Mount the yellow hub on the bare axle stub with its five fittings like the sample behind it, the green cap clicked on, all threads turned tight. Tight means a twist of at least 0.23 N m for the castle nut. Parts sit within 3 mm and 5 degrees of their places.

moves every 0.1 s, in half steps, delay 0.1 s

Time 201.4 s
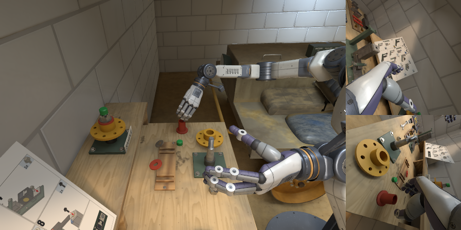C534 R510640459448585508485500401056t515511625i521582625m504582625r487582622l472585609e613608501 L523572326415484551553485584096t515512623i521394624m504394625r487393622l472396602e610643287

R499536502
R500550500
R500552500499500502500
R500544500
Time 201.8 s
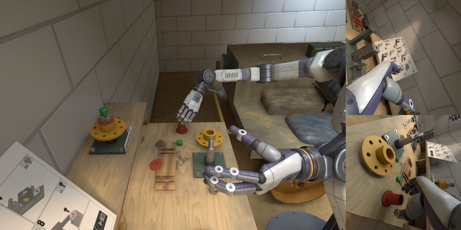C534 R510648459448585508485500401056t515511625i521582625m504582625r487582622l472585609e613610500 L523572326415484551553485584096t515512623i521394624m504394625r487393622l472396602e610643287

R500530500
R500514500
hold
hold
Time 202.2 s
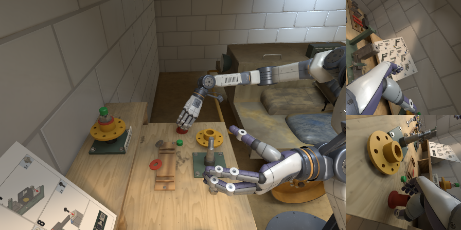C534 R509654459447584508485500401056t515511625i521582625m504582625r487582622l472585609e614613499 L523572326415484551553485584096t515512623i521394624m504394625r487393622l472396602e610643287

Rt500506500i500495500m500495500r500495500l500495500
hold
Ri500495500m500495500r500495500l500495500
Rt500504500i500495500m500495500r500494500l500495500
Rt500504500i500495500m500495500r500494500l500495500
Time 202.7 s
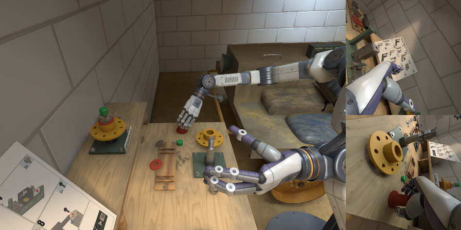C534 R509654459447585508485500401045t515517625i521577625m504577625r487577622l472579609e614613499 L523572326415484551553485584096t515512623i521394624m504394625r487393622l472396602e610643287

Rt500504500i500495500m500495500r500494500l500495500
Rt500504500i500495500m500495500r500494500l500495500
Rt500504500i500496500m500495500r500494500l500495500
Rt500505500i500496500m500495500r500494500l500495500
